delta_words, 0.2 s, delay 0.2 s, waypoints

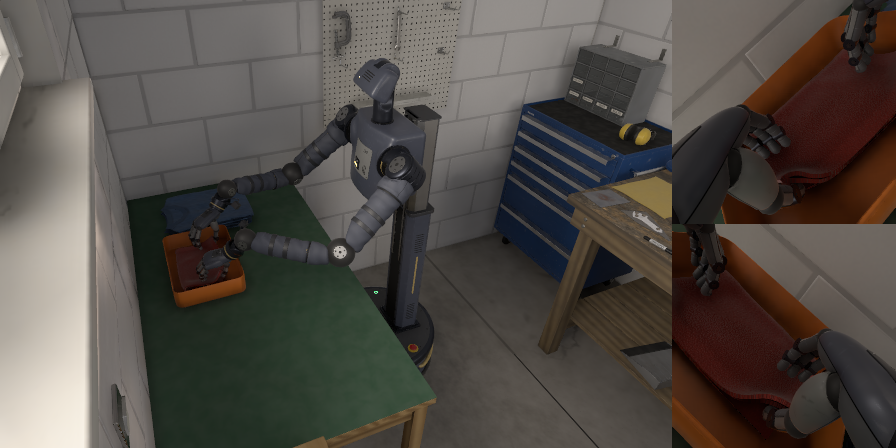R -481 1118 1449, -3 98 -18, -76 -14 -63, 44, tips 15 17 124, 21 76 125, 4 76 126, -12 77 121, -28 79 109. L -417 1118 1281, -14 98 12, 99 14 3, 44, tips 15 -17 124, 21 -76 125, 4 -76 125, -12 -76 122, -28 -79 109. Base. Camera 1333, 0 58 82, 100 -1 0

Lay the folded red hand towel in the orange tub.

R right 10 up 30 tipnear 1 tipleft 1t500499500i500500500m500500500r500500500l500500500 L right 10 up 30 tipleft 1 open 1t500500500i500499500m500500500r499499501l500500500 B500500500
